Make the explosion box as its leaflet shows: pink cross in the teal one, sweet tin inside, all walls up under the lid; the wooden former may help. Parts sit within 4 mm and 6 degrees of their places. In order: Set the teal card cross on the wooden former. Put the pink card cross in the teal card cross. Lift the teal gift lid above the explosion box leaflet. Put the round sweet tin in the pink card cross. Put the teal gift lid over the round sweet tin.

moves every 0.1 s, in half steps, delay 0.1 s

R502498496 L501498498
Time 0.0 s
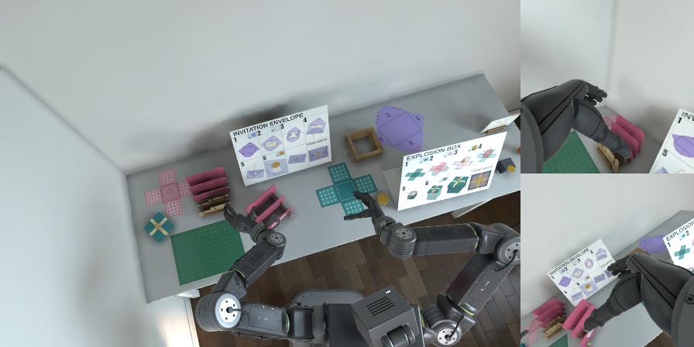C569 R560781331418550528543523587080t513490603i518589604m503590605r489590602l476588586e660762294 L468805339484559579595531497080t513510603i518411604m503411605r489410602l476412586e461748252

hold
Ri501500500r500491501l500498501
Rm501500500r500464495l502480506
Ri502500500m502500500r502446473l505455497
R503500499r502456456l506448474
Rl504466460
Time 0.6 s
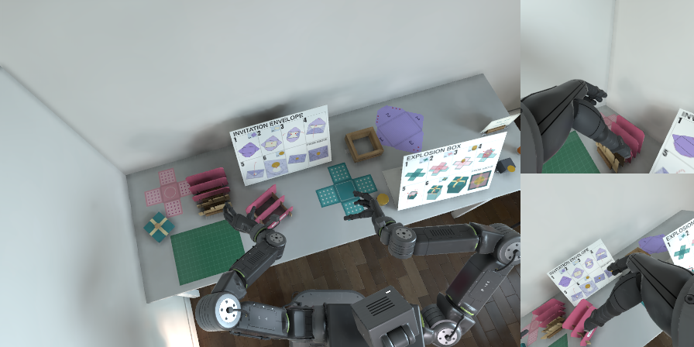C569 R560781331418550528543523587080t513490603i519589604m505590605r490544588l479555590e660762294 L468805339484559579595531497080t513510603i518411604m503411605r489410602l476412586e461748252

hold
Rl500500487
Rr500500498l501500498
Rr500500498l500500498
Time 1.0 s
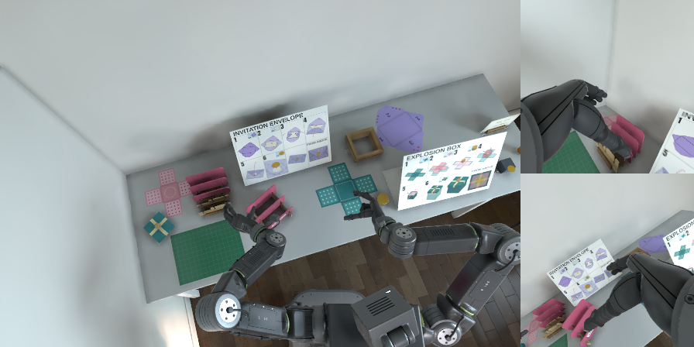C569 R561781331418550528543523587080t513489603i520589604m505590605r491533558l482532552e660762294 L468805339483559579595531497080t513510603i518411604m503411605r489410602l476412586e461748252

Rl500500498 Li501500500r500509501l500502501
Rr500500498 Lm501500500r500536496l502520506
Rr500500498l500500499 Li502500500m502500500r502554473l505545497
Lr502545457l506552474
Lr502522461l504534460
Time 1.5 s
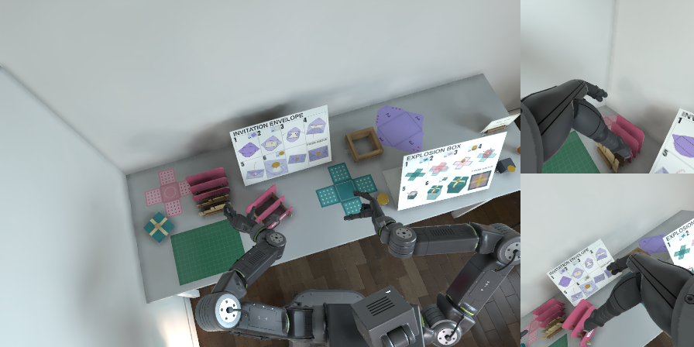C569 R561781331418550528543523587080t513489603i520589604m505590605r491533556l482533550e660762294 L468805339483559579595531497080t513510603i520411604m505411605r491466570l481464575e461748252

hold
Ll500500487
Lr500500498l501500498
R498502495497498501500 Lr500500498l500500498
R489510489488496508500
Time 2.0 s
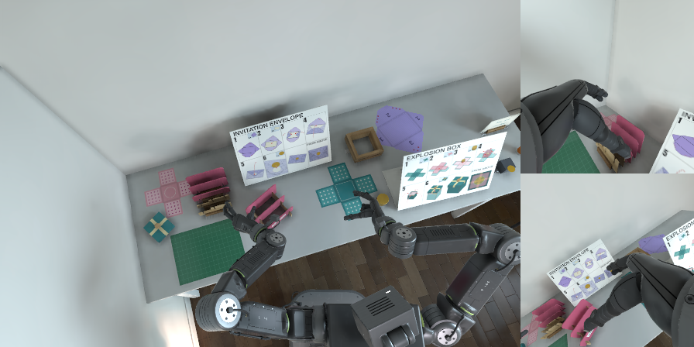C569 R561781331418550528543523587080t513489603i520589604m505590605r491533556l482533550e660762295 L468805339483559579595531497080t513511603i520411604m505411605r491467558l482468553e461748252

R473524476472488521500
R455540457449480535500e503540525 Lr500500499
R436546435424474553500e503558534 Lr500499499
R424536417398470573500e503580540
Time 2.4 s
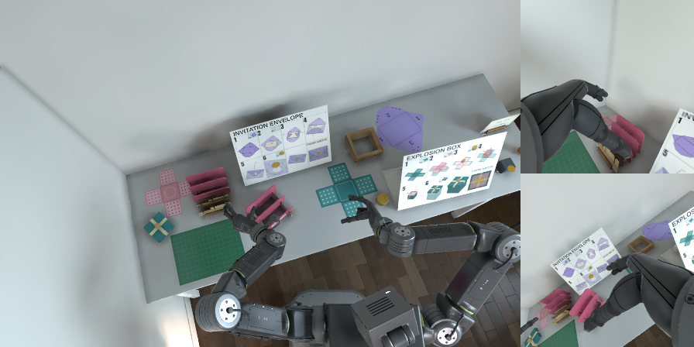C569 R555785326411543513533544584080t513489603i520589604m505590605r491533556l482533550e660767298 L468805339484559579595531497080t513511603i520411604m505411605r491467557l482467551e461748252

R421510404374472591500e504600543
R429474410350478607500e507622542
R450432438329486620500e504640536
R482404492309498626500e504656528
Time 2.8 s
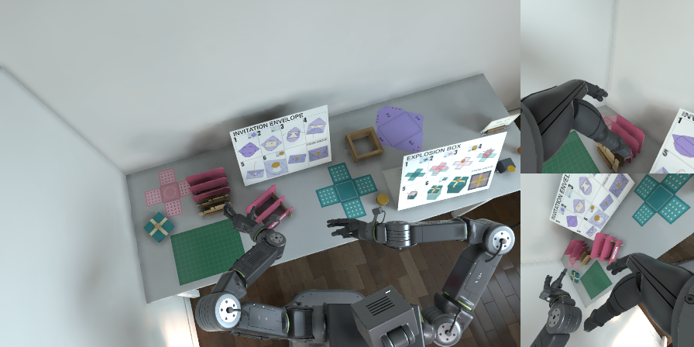C569 R542785310402491485487594531080t513489603i520589604m505590605r491533556l482533550e660785305 L468805339484559579595531497080t513511603i520411604m505411605r491466556l482467551e461749252

R521398565294510631500e503670514
R563430641281522630500
R599494701275534625500e502684479
R623584731272544616500e501680461
